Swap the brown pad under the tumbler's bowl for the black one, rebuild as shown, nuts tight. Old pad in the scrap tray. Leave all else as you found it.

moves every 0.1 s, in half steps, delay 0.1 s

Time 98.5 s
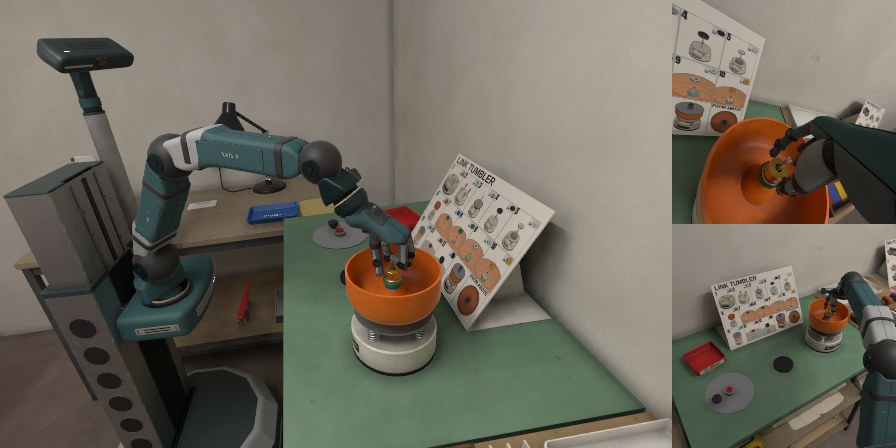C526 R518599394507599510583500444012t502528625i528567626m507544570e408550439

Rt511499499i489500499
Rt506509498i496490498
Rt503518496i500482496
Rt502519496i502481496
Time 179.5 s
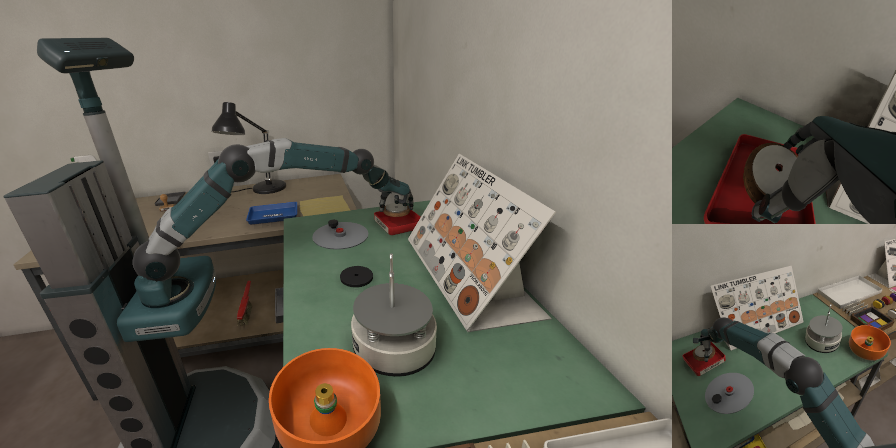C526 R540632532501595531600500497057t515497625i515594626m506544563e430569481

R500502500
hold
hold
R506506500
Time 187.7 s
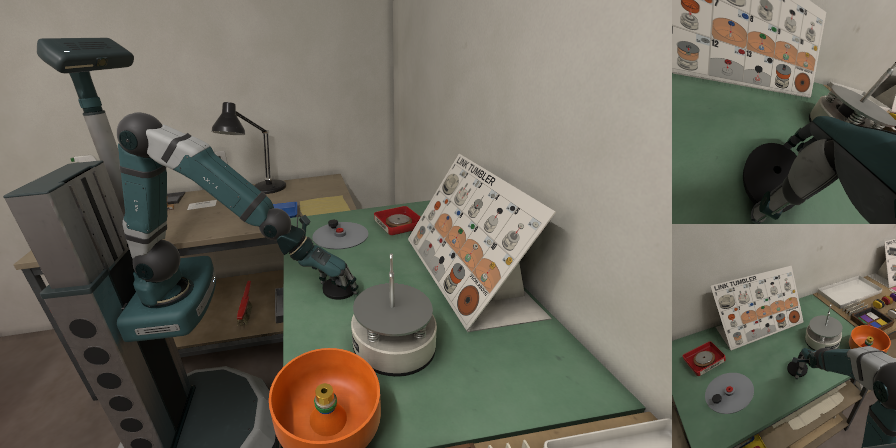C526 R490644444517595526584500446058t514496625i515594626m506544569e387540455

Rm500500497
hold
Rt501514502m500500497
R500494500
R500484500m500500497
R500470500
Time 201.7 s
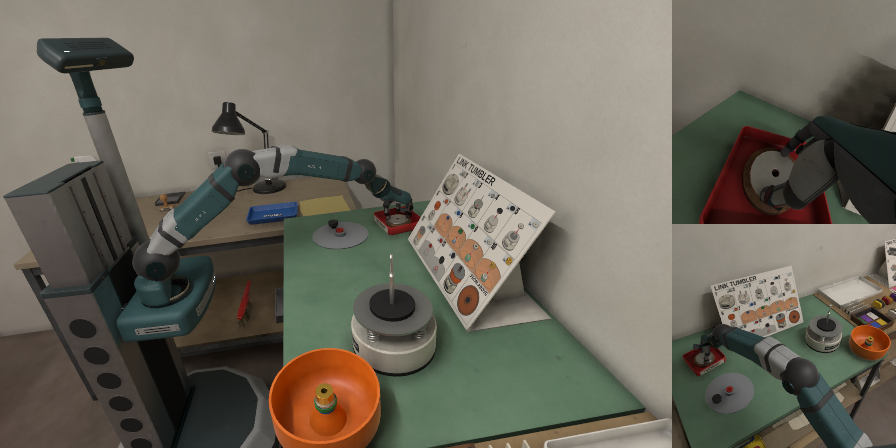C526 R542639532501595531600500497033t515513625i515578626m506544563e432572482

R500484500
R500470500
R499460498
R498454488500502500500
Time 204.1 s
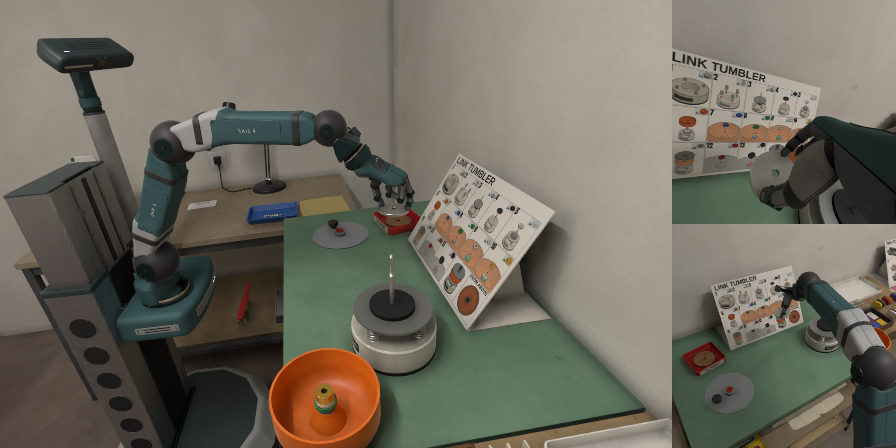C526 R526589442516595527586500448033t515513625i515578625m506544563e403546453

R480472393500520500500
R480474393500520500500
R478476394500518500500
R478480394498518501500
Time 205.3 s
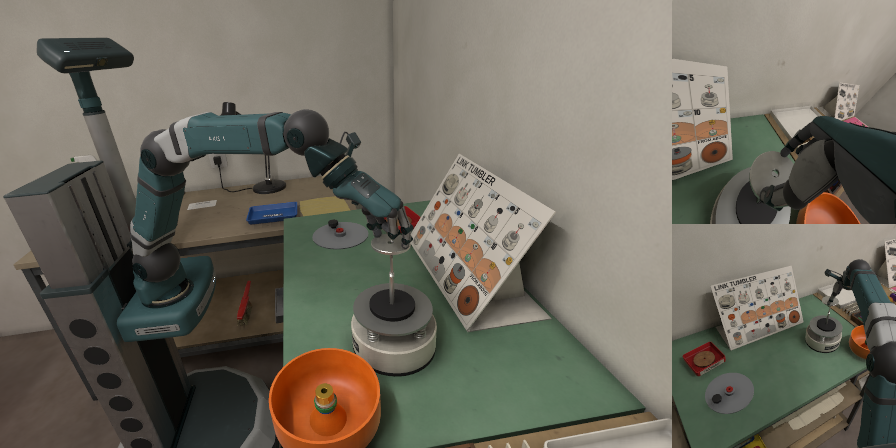C526 R517584394523595521566500425033t515513625i515578625m506544563e404548441

R499504496
hold
hold
R501504497
R503508497
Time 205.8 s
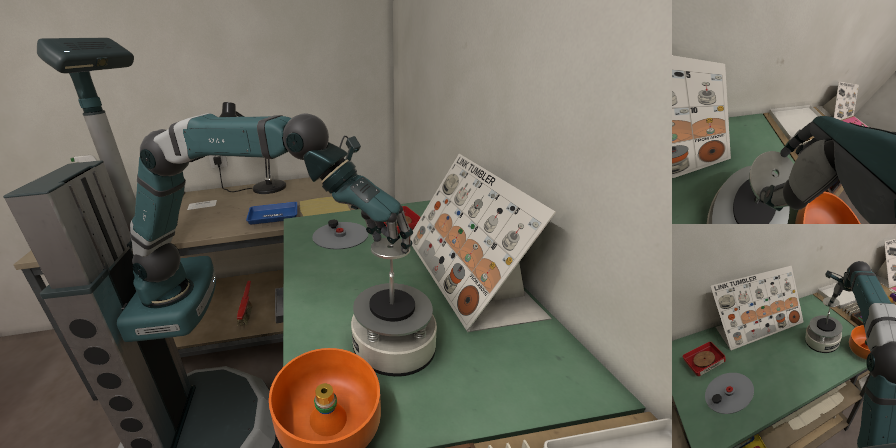C526 R517585393523595521566500425033t515513625i515578625m506544563e404548440

R503514497
R502518499
R500524500
R500528500
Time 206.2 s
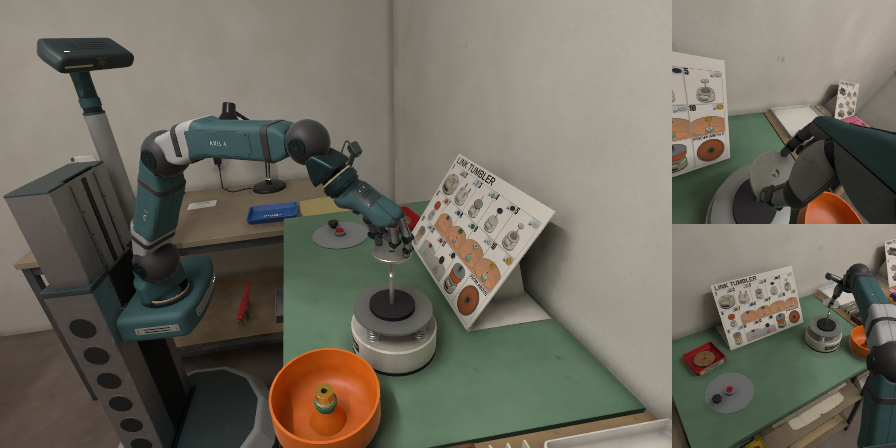C526 R518589393523595521566500425033t515513625i515578625m506544563e405548440

R498530501
R498528501
R500522500
R500518500
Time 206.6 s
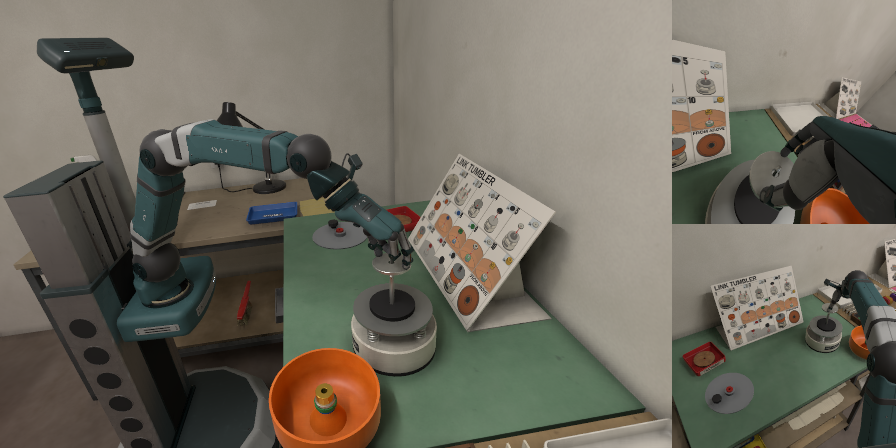C526 R518595393523595521566500425033t515513625i515578625m506544563e404548440

hold
hold
hold
R500500500
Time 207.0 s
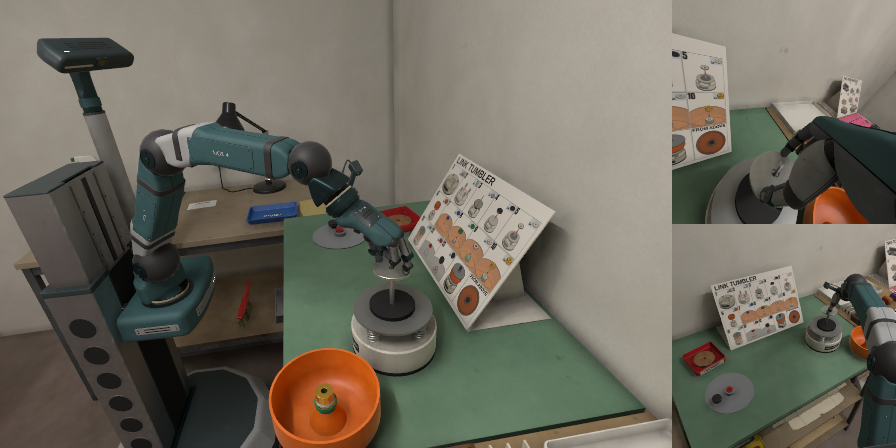C526 R518596393523595521566500425033t515513625i515578625m506544563e404548440

hold
R500504500
R499510498
R501512497
R502512499
R500508500
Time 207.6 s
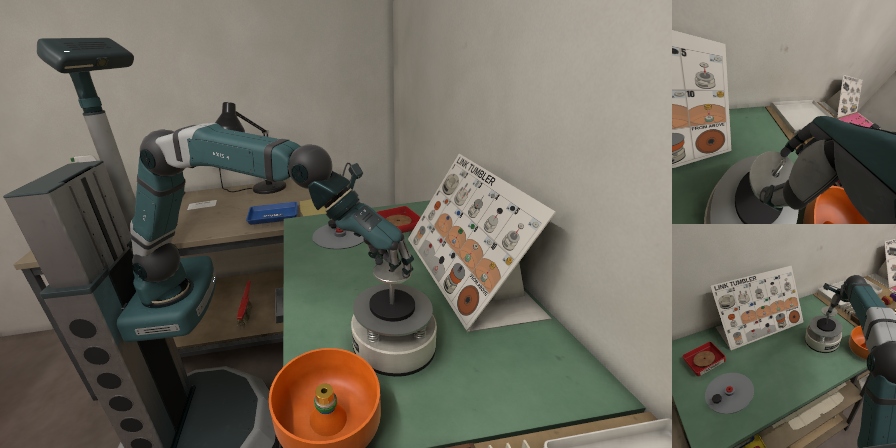C526 R518598393523595521566500425034t515513625i515578625m506544563e405548440

R500504500
hold
R500500500
hold
R498504501
R498510501
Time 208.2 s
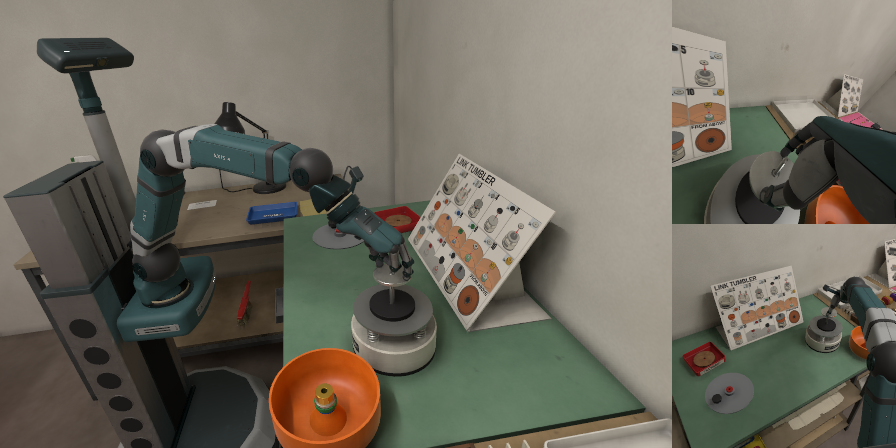C526 R518599393523595521566500425034t515513625i515578625m506544563e404548440

R498518501
R500526500
R500532500
R500532500
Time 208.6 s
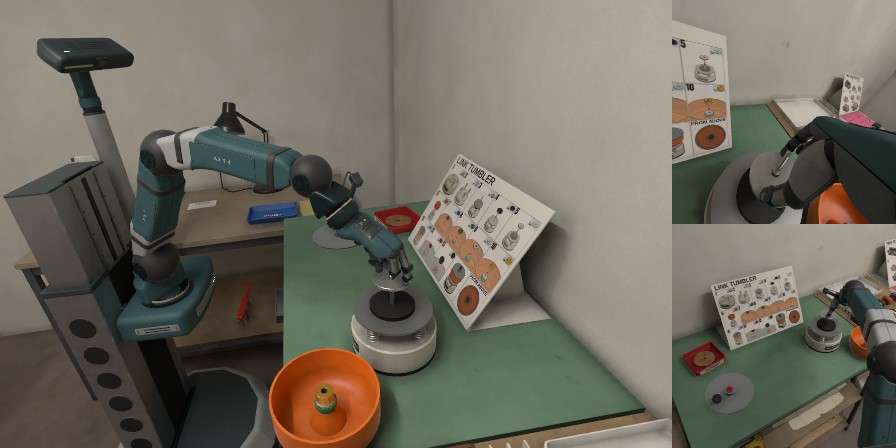C526 R518604393523595521566500425034t515513625i515578625m506544563e405548440

R500532500
R500532500
R500532500
R500526500
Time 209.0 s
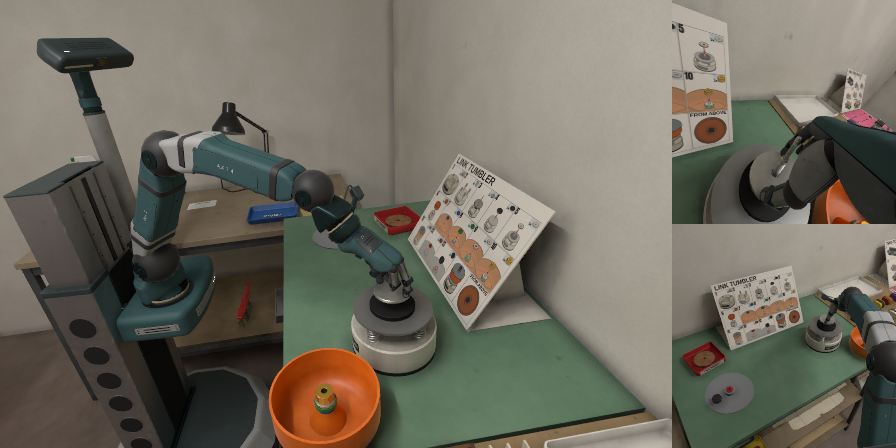C526 R518611393523595521566500425034t515513625i515578625m506544563e405549440

R500522500
R500514500
R500508500
hold
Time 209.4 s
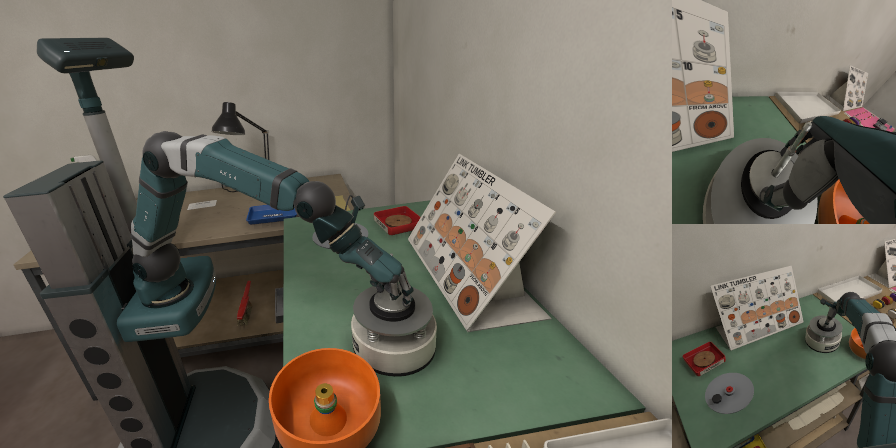C526 R518615393523595521566500425034t515513625i515578625m506544563e406549440

hold
hold
Rt501513499i501487499m500501500
R498494501t500499502i500502502m500500504
R498480501t500482500i500520500m500501507
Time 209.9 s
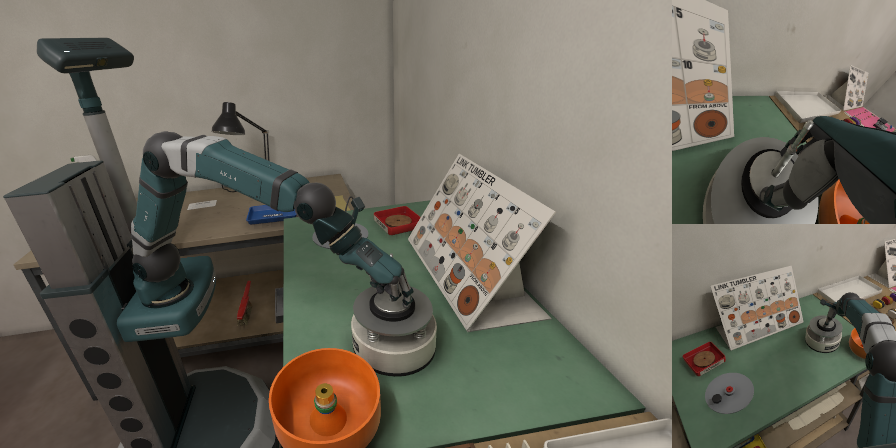C526 R518615393523595521566500425033t515513625i515578626m506544564e406549440

R500462500t500475498i500528498m500500508
R500442500t500478497m500500506
R500428500m500499505
R500424500
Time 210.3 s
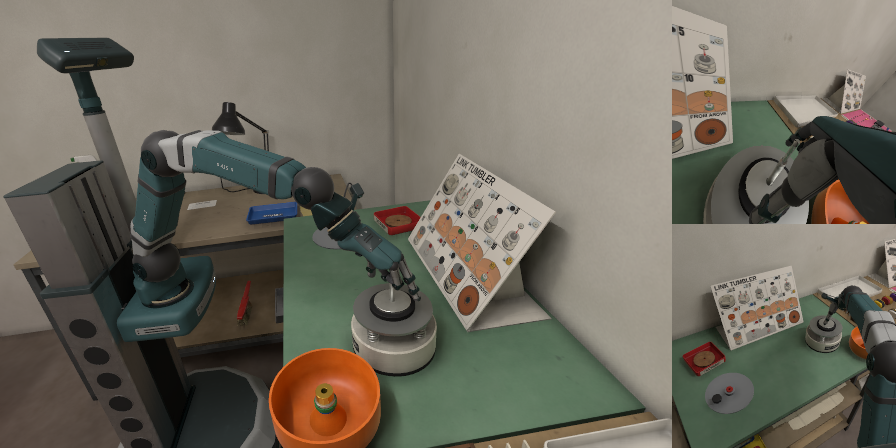C526 R518604393523595521566500425071t515489623i515605624m506544572e404548440

R499432498
R496448493
R489462487499500503500
R479480473497500505500
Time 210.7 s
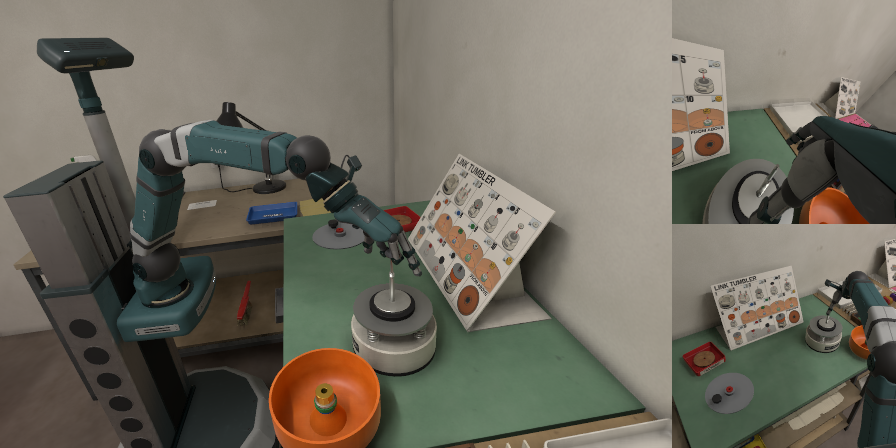C526 R517592391523595520566500425072t515488623i515605624m506544574e404548440

R466494460494498506500
R455508445490498509500
R445518434489496512500
R440530425489496512500
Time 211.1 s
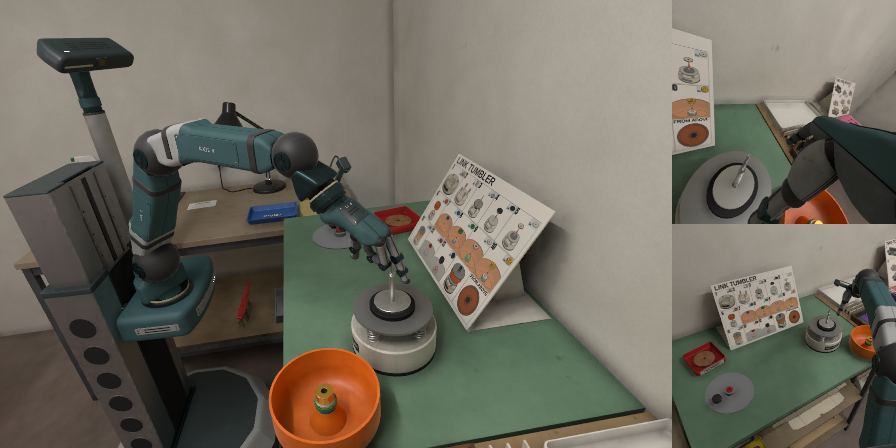C526 R508593381516598515567500426072t515488623i515605624m506544574e401547438

R437534424489496512500
R437540424489496512500
R438544425489496512500
R441548429489494512500
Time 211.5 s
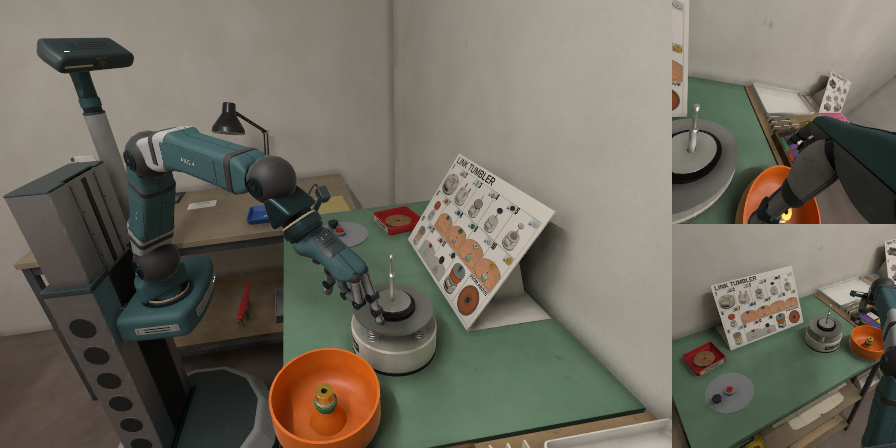C526 R495601365508599507569500428072t515488623i515605624m506544574e399547434

R444550432489494512500
R455548445490496509500
R466544460494498506500
R479534475
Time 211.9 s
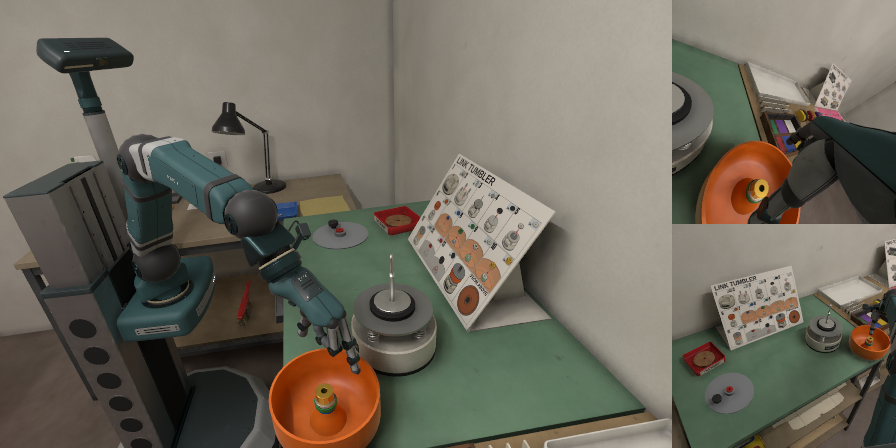C526 R486611353501600501572500430072t515488623i515605624m506544574e398548431

R489524487499498503500
R494512494
hold
hold
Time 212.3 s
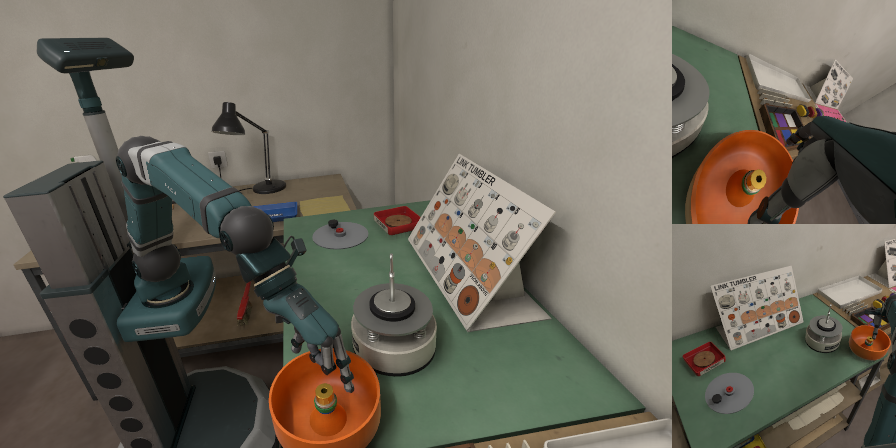C526 R484615352500600500572500431072t515488623i515605624m506544574e398549430

hold
Ri500501500
Rt500496499i501506498m500502508
Rt500488494i503514493m498517529
Rt499481488i505522486m497554540
Rt501481486i505519486m498576527
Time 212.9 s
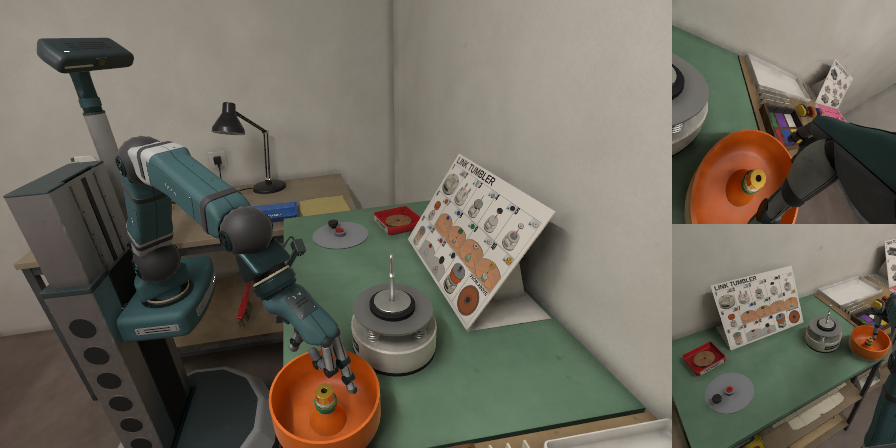C526 R484615352500600500572500431096t515477618i518618618m504560603e398548430

Rt501487489i503512489m500571505
Rt499493494m501541492
Rt497498497
Rt499499499
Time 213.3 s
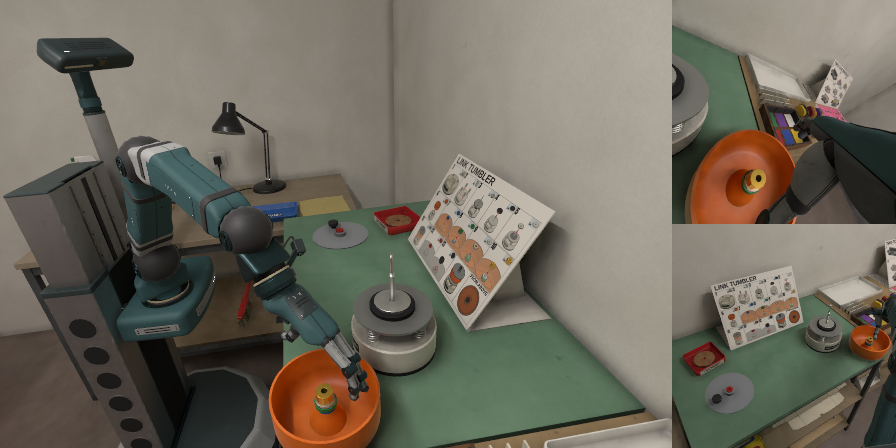C526 R484615352500600500572500431096t514464607i521630608m504629609e398548430

Rt501505504i500489508m500491507
R500504500t502512509i500486511m500488510
R500508500i500487510m500488510
R500514500t500509507i500494504m500495504
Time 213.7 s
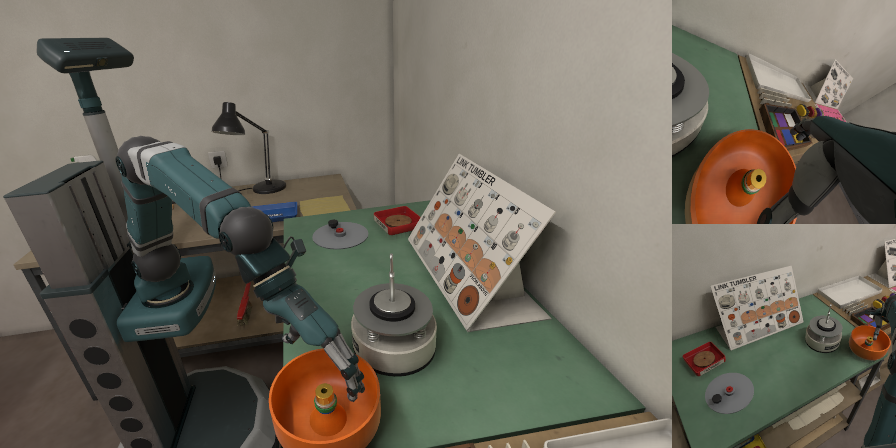C526 R484615352500600500572500431096t515473614i521618617m504619617e398549430

R501518502t500506504i500497502m500496503
R501522502t500498500i500497501m500499500
R500524500t500491494i500499501m500498501
R500526500t500498499
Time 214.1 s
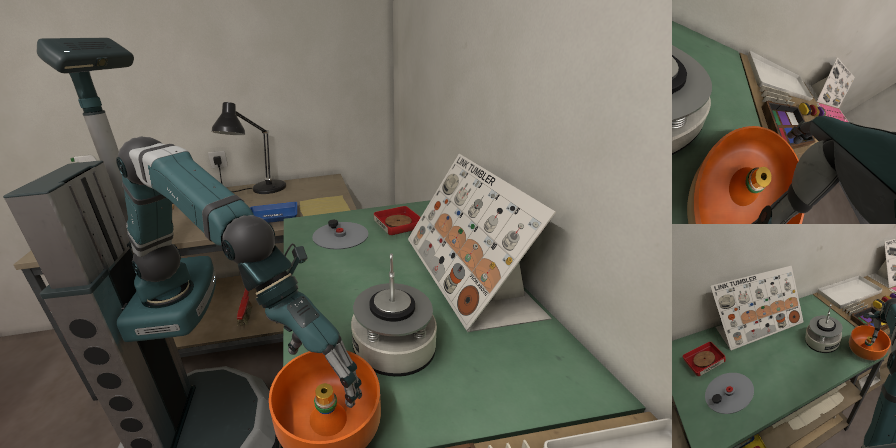C526 R484620352500600500572500431096t515474616i521614619m504616619e399549429

R500526500t500503501
R501526502t500504502
R501528502t500504502
R498532501t503502501
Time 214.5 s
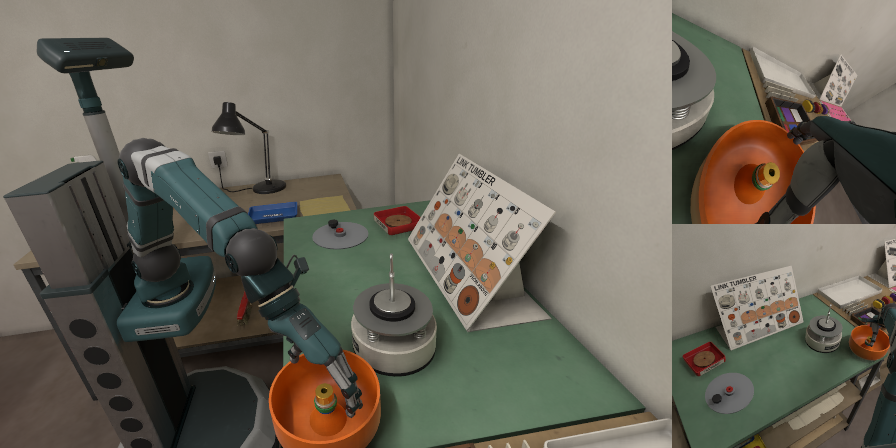C526 R484626352500600500572500431096t515476617i521615619m504616620e399550428

R498536501
R498536501t501501500
R499532503t498501500
R497524503
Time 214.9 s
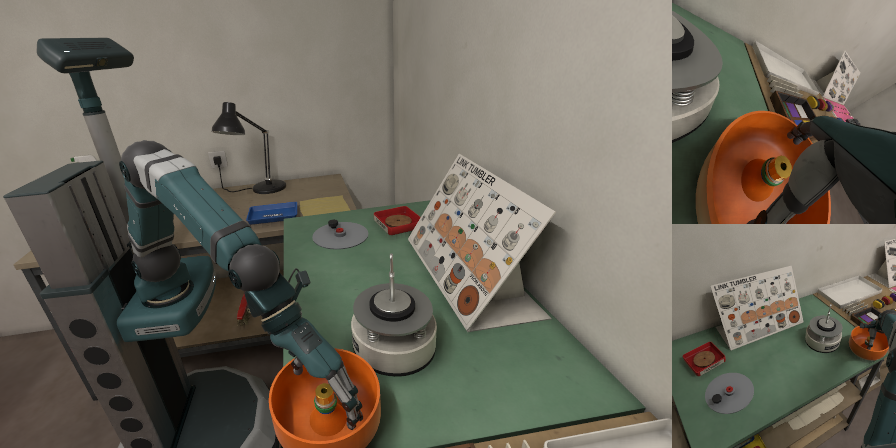C526 R484633352500600500572500431096t517479618i521615619m504615620e401551427

R498514501
hold
R500502500
hold
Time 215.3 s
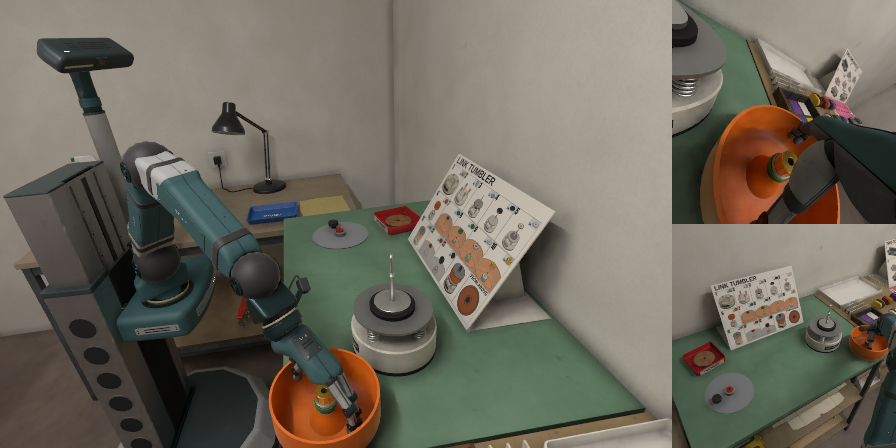C526 R484635353500600500572500431096t515479618i521615619m504615620e401551427

hold
Rt500496498i500508493m500508494
Rt500487492i500515488m500515488
Rt498485489
Rt499490491
Rt501488489m500511493
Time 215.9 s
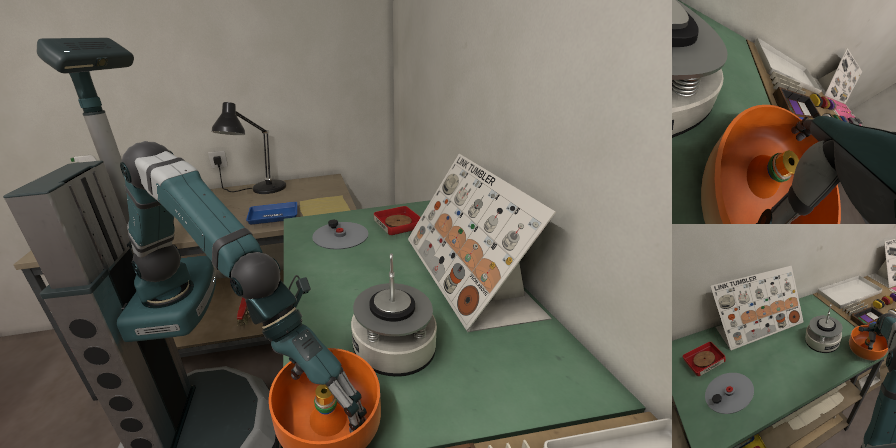C526 R484635352500600500572500431096t514475616i521628609m505621613e401551427

Rt502485486m499513492
Rt502483485i501502498m499514491
Rt502482484i501503498m499516491
Rt502480483i501504497m499518489
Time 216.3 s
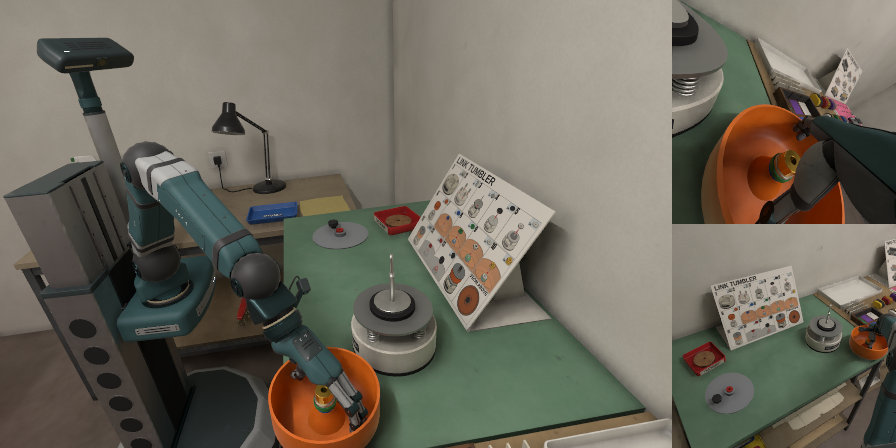C526 R484635353500600500572500431096t514474613i521627609m505621613e401551427

Rt502479481m499520488
Rt503477480m498521487
Rt503475477i501505496m498523485
Rt504474476m498524484
R500494500t504472474i501506496m498526483
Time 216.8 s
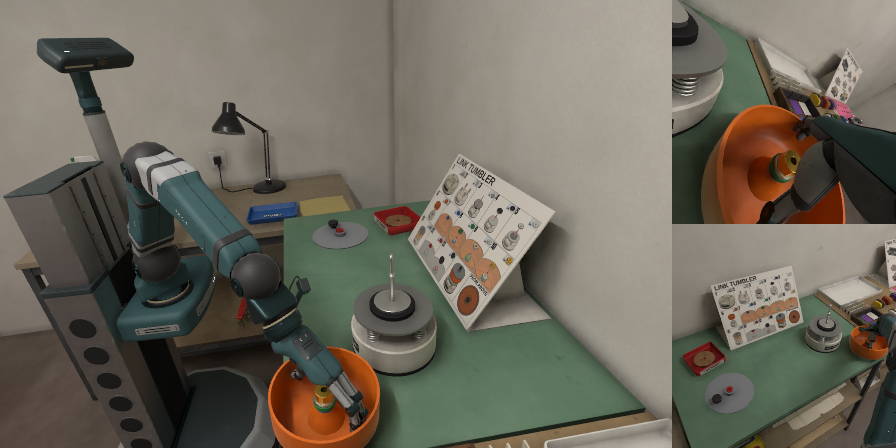C526 R484635353500600500572500431096t514474613i521628608m505621613e401551427

R500486500t505471472i501506496m497527482
R498476501t505469469m497528480
R497464503t505468467i501507495m497528478
R495456510m497529477
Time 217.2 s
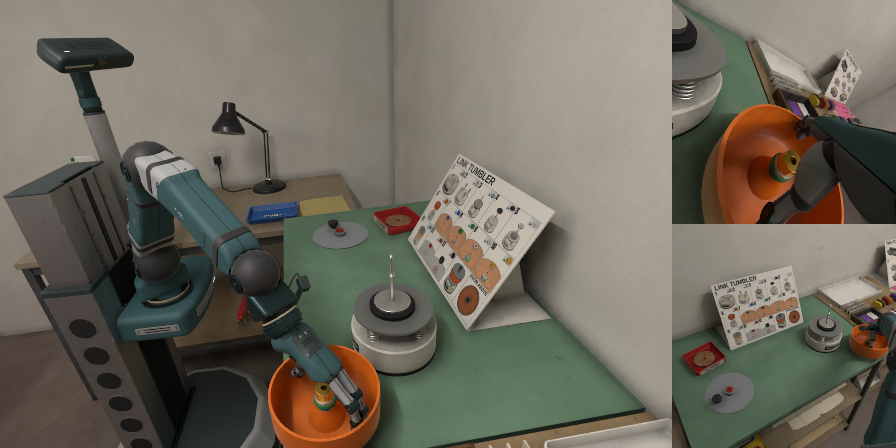C526 R484632353500600500572500431096t514475614i521628608m505623613e400550428

R490448520t506468466m496530476
R485442530500498500500t507467465m496531475
R479434540500496500500t507467464i501508494m496532473
R477430552500496500500t508467464
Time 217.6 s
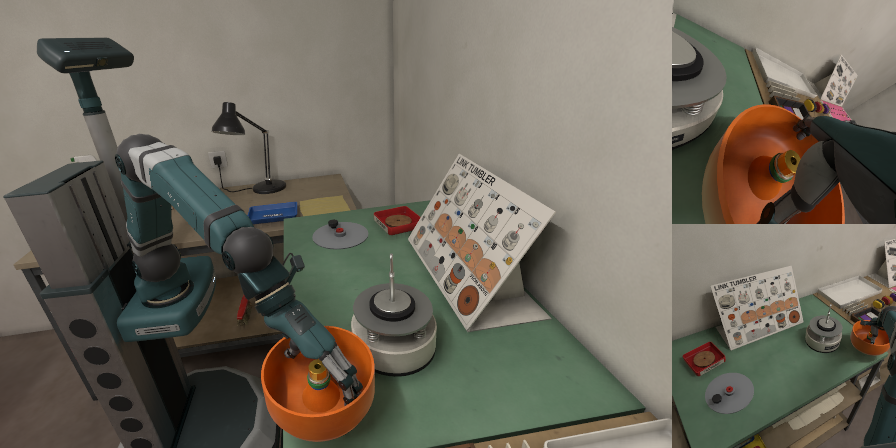C526 R481622357500600500573500431096t513475614i521628608m505623613e394546434

R476426562500494500500
R479424570500492500500t510466463i502508494
R484420573500490500500t510466463m496532473
R489420575501490502500t511466462
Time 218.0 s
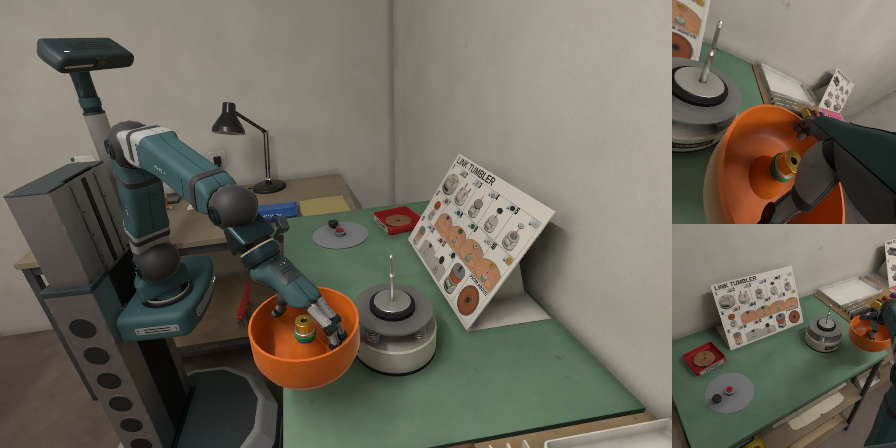C526 R476606370500600499576499435096t513476614i521629607m505624612e384541445

R499420574501488502500t511466462i502508494
R508422571500488500500t512466462
R520424567502486499500t514466462i502508494
R530428562503486501500t515466462
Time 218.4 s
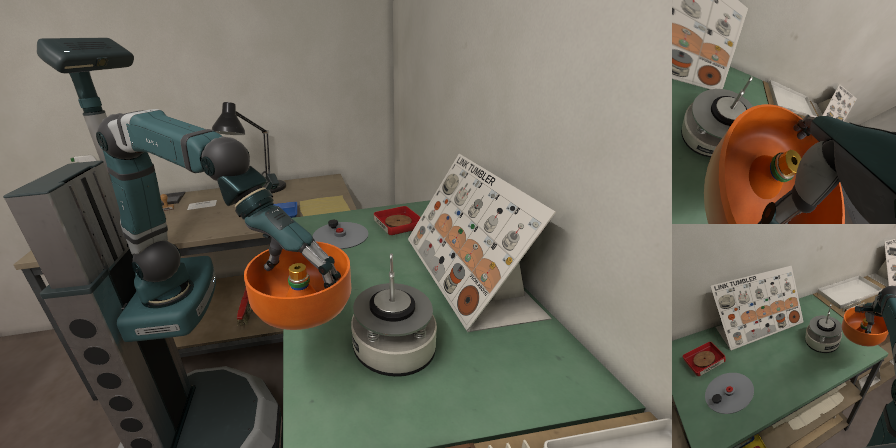C526 R476590385500600499581499442096t512476614i521629607m504625612e378539451

R544434551503486501500
R556440543500486500500m495531472
R567446533499488498500t513465462i503508494
R578454525500488500500
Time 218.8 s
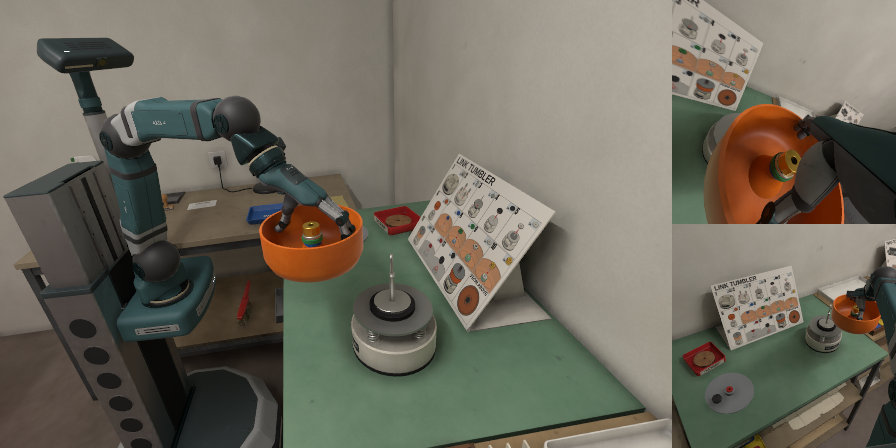C526 R485577395500600500587500450096t513476615i521629607m504625612e384540449

R587466514500490500500i503509494m495532472
R590476506500492500500
R585488498499494498500
R576500494499496498500t510465461
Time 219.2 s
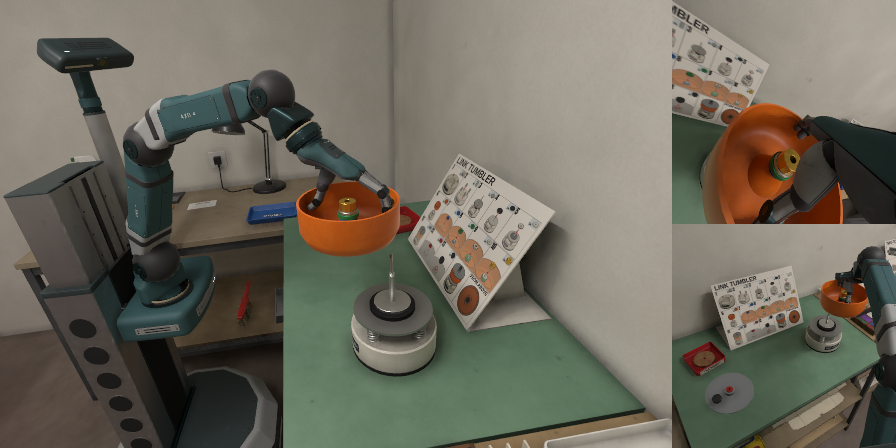C526 R503571397499600500590501457096t516477615i521630607m505626612e401546442

R562512490499498498500t510465461
R548520491499498498500t510465461
R532524494
R516524497i504508494
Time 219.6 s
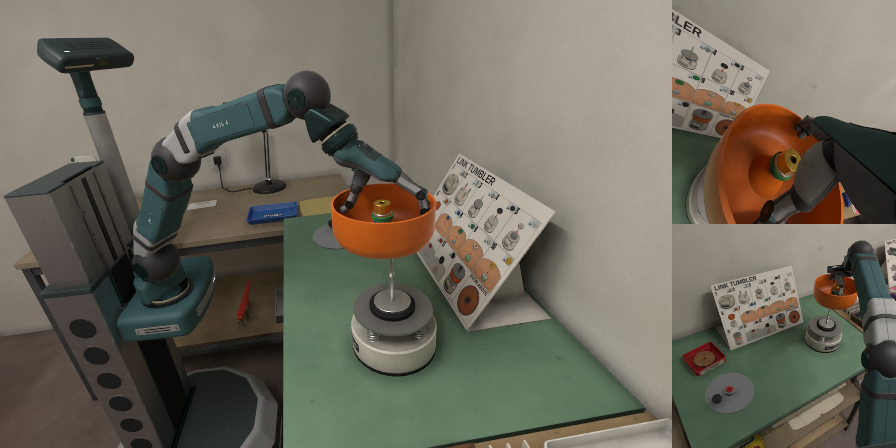C526 R515574395500600500591500458096t514477615i521630607m504627612e412553438

R506516498t512464462m494530473
R502508499
hold
Rm494530473
